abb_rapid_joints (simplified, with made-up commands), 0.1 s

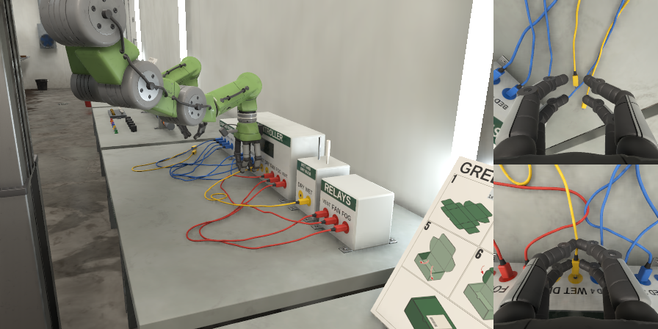R joints -38 37 19 43 137 123 82, 533 149 52, 0 -1 -100, -5 100 -1, 0, tips 18 -3 147, 18 7 148, -18 11 146, -18 -12 146. L joints 43 10 60 33 47 -129 -31, 452 542 83, 0 0 -100, -82 57 0, 22, tips 18 19 147, 18 -19 147, -18 -19 147, -18 19 147. Torso joints 755. Base. Camera 68 -1069 454, 34 89 -29, 93 -36 0
T_ROB_R: MoveAbsJ [-37.5,37.2,18.7,43.1,137.2,123.0,81.9], v10, fine, tool0;
T_ROB_R: g_MoveTo 0.0;
T_ROB_R: Set_thumb [18.3,-3.4,147.3];
T_ROB_R: Set_index [18.4,6.8,147.8];
T_ROB_R: Set_middle [-18.4,10.9,146.0];
T_ROB_R: Set_ring [-18.4,-11.9,146.3];
T_ROB_L: MoveAbsJ [42.9,9.7,60.4,33.1,46.7,-129.4,-31.1], v10, fine, tool0;
T_ROB_L: g_MoveTo 22.2;
T_ROB_L: Set_thumb [18.5,18.9,146.9];
T_ROB_L: Set_index [18.4,-19.4,146.7];
T_ROB_L: Set_middle [-18.4,-19.3,146.7];
T_ROB_L: Set_ring [-18.4,19.3,146.6];
Set_torso [754.8];
Set_base [0.0,0.0,0.0];

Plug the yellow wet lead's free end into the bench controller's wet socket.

T_ROB_R: MoveAbsJ [-37.1,38.5,17.9,42.2,137.6,122.1,82.0], v60, fine, tool0;
T_ROB_R: Set_thumb [18.3,18.5,134.3];
T_ROB_R: Set_index [18.4,-24.9,127.8];
T_ROB_R: Set_middle [-18.4,-18.1,130.3];
T_ROB_R: Set_ring [-18.4,17.0,130.8];
T_ROB_L: g_MoveTo 22.6;
T_ROB_L: Set_index [18.4,-19.5,146.6];
T_ROB_L: Set_middle [-18.4,-19.5,146.6];
T_ROB_L: Set_ring [-18.4,19.0,146.5];
Set_base [0.2,-0.1,0.0];
